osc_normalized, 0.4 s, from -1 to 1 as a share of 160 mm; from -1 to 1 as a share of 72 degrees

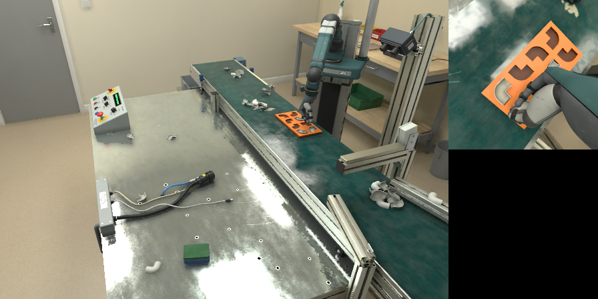R 712 68 960, 48 47 -74, -44 -61 -66, 3, tips 19 24 124, 20 45 120, 5 40 64. Base. Camera 2286 436 1774, -74 -41 -53, -48 88 0

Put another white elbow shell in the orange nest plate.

[-0.024, -0.057, 0.000, -0.001, -0.002, -0.014, 0.93, 0.000, 0.000, 0.000, 0.000, 0.000, 0.000, 0.000, 0.000, 0.000, 0.000, 0.000, 0.000]
